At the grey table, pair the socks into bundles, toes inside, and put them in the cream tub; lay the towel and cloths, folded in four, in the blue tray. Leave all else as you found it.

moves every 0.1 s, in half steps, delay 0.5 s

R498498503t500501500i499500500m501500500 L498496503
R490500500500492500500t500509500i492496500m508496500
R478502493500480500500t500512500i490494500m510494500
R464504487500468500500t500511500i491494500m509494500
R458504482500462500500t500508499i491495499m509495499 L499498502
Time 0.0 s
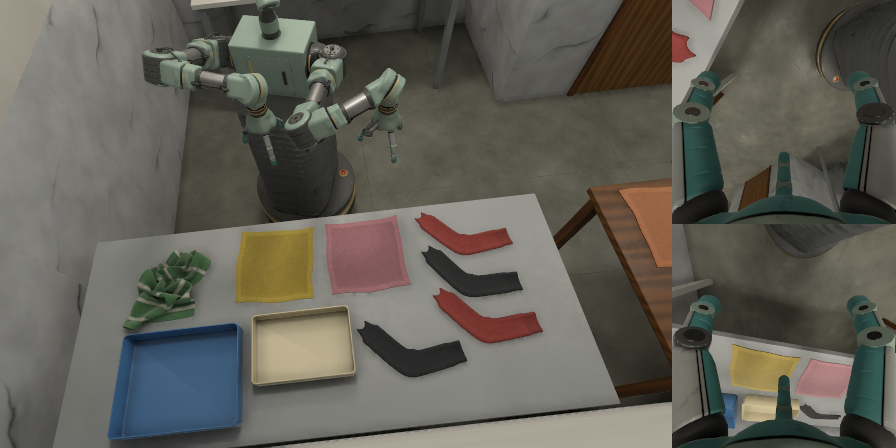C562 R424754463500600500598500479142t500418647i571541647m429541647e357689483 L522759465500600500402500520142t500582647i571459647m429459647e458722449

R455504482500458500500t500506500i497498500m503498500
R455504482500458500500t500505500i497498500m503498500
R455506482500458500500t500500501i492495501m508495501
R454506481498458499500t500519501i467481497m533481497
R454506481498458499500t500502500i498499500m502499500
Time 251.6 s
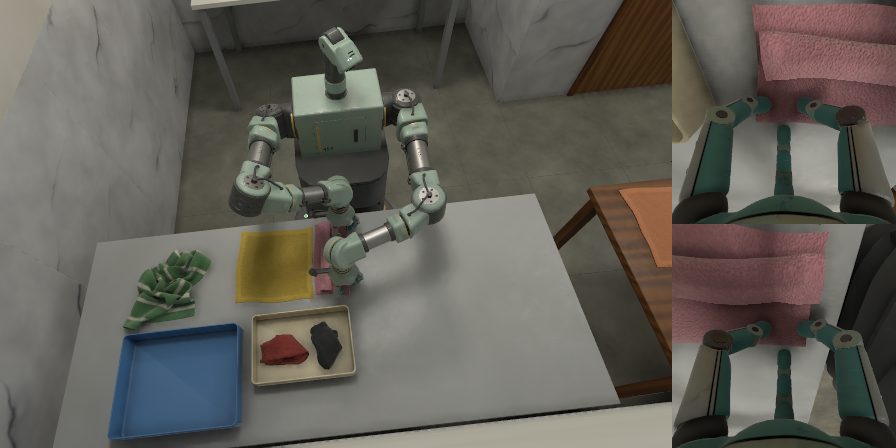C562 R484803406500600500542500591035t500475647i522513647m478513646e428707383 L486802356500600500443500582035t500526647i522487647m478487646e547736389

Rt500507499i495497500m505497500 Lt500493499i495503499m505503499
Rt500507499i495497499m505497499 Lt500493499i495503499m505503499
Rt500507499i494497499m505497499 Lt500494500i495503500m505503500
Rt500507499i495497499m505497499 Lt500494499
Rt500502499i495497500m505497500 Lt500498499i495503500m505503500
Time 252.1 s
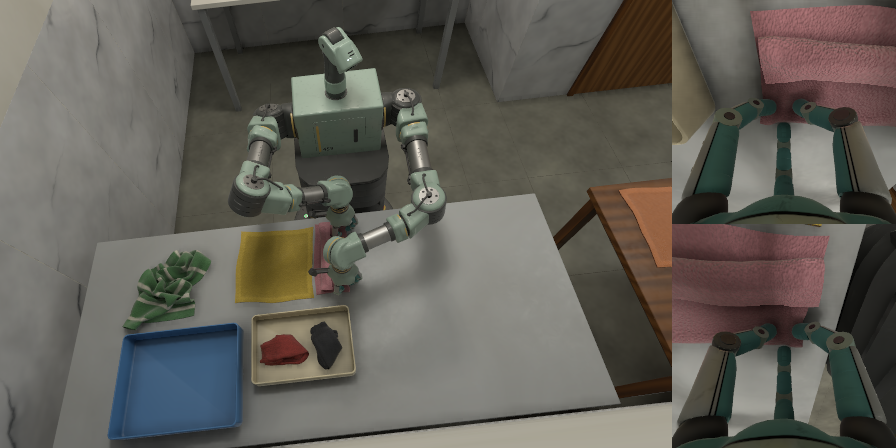C562 R484803406500600500542500591020t500483648i515509647m484510647e428707383 L485802356500600500443500582022t500519648i515491647m483490647e547736389

Ri495496500 Li494503499m506503499
Ri494496499m506496499 Li494504499m507504499
Ri493496499m507496499 Li498501499m507504499
Ri497499498m508496498 Lt500497499i496502498m504502498
Rt500508496i489494494m510494494 Lt500487494i483509490m517509490
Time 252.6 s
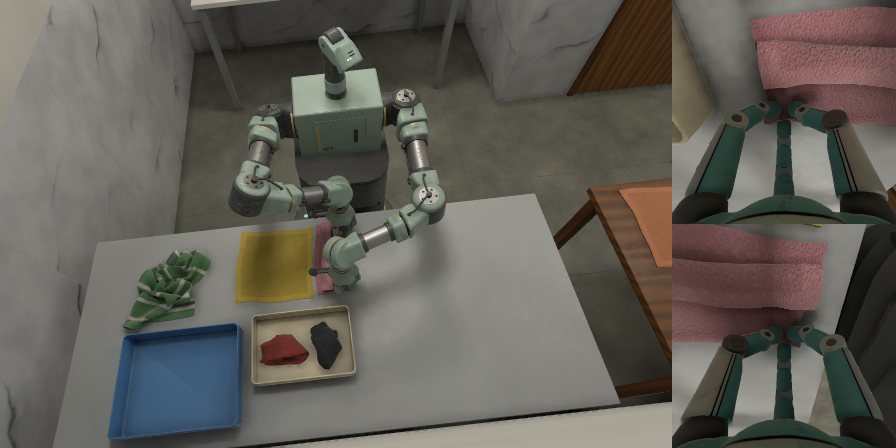C562 R484803406500600500542500591010t500488648i511507647m488507647e428707383 L485802356500600500443500582011t500513648i511494648m487493647e547736389

Rt500519491i477487484m523487484 Lt500477487i472516479m527515479
Rt500527483i467482472m532482472 Lt500472482i466519470m534519470
Rt500528482i465481469m534481470
R499500502m534481470 Lm533518471
L499500502
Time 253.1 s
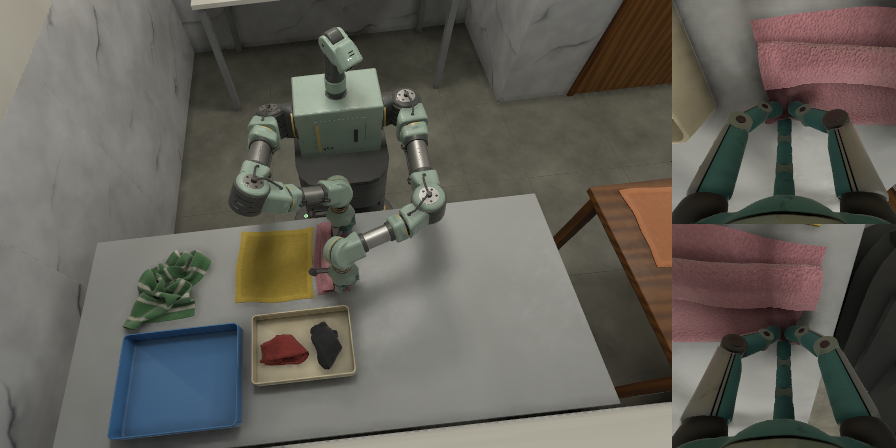C562 R484803406500600500542500591006t500488647i509504648m490505649e428707383 L486802356500600500443500582006t500513647i509496648m490495648e547736389

hold
R499500502
hold
L499500502
R499500502
hold
R497500500 L498500503
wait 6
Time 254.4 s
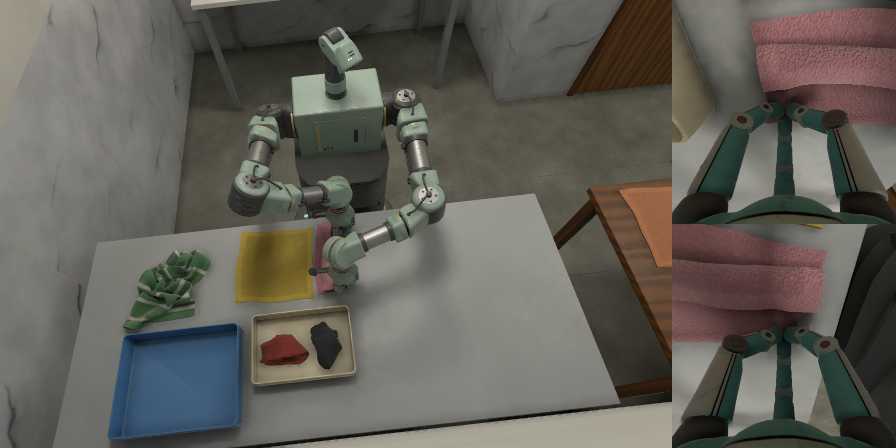C562 R483802405501600500542500591003t500489647i508504648m492505648e428707383 L485802356500600500443500582005t500512646i508496647m490496647e547735389

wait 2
R500496503 L499498502
R500492503 L500494500
R500488503 L502490501
R500484503 L502484501
R500480503m533481470 L503480502
R500478503 L503476502
R502476501 L503474502
R503474502 L503474502
R503472502 L503472502
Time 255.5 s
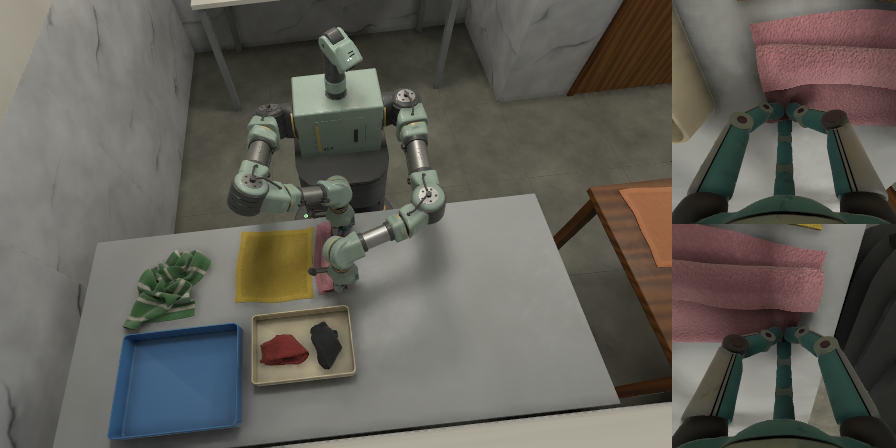C562 R483802405501600500542500591003t500489647i508504648m492505648e427706383 L485802356500600500443500582004t500512646i508496647m490496647e547735389

R503470502 L506470502
R502468504 L506468502
R502466504 L506466502
R503462502 L506464502
R503460502 L506460502
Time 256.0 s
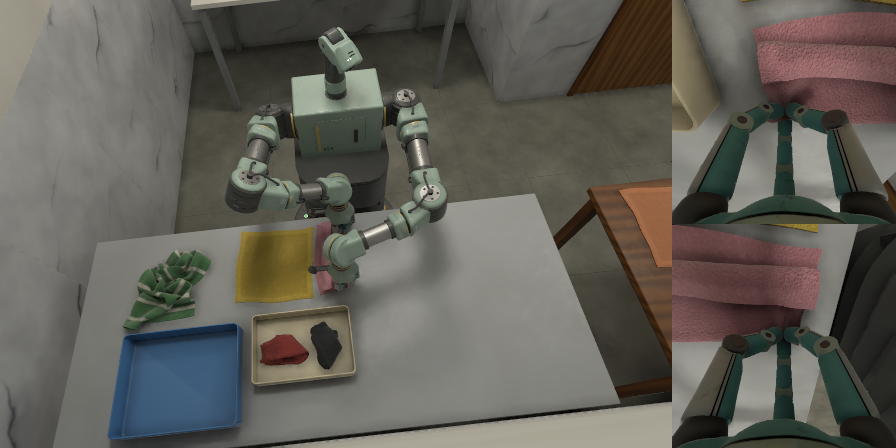C562 R484797405501600500542500591003t500490647i508504648m492505648e427703385 L486797356500600500443500582004t500512646i508496647m490496647e547732390

R503458502 L508456503
R505454504 L509454502
R505450504e496468518 L509450502
R505448504 L510446500
R506444505 L512444501
